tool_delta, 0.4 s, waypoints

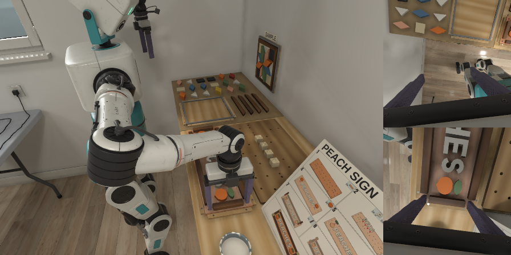R 71 611 451, 0 100 0, 99 0 14, 114. L -262 314 1205, 0 100 0, 41 0 -91, 128. Base. Camera 635, -4 56 82, 100 8 0

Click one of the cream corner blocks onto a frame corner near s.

R531536465500500500497 L501500500 B500500500
